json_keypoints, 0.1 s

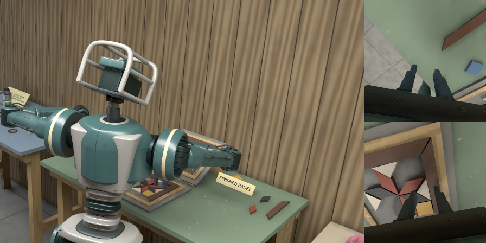R 348 -72 52, -1 0 -100, -35 -94 0, 37. L 378 341 97, 0 0 -100, 35 -94 0, 36. Base. Camera -1246 -629 923, 91 27 -32, 31 -95 8
{"right": {"points": [349.0, -72.3, 172.3, 357.9, -45.8, 52.2, 338.0, -99.1, 52.4]}, "left": {"points": [378.1, 341.0, 216.8, 387.8, 314.3, 96.8, 368.3, 367.1, 96.7]}, "base": [0.0, 0.0, 0.000]}

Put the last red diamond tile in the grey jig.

{"right": {"points": [355.8, -121.4, 185.3, 367.4, -88.2, 65.2, 341.9, -154.9, 65.5]}, "left": {"points": [378.0, 340.6, 216.9, 387.7, 314.1, 97.0, 368.2, 366.9, 96.9]}, "base": [0.0, 0.2, 0.000]}
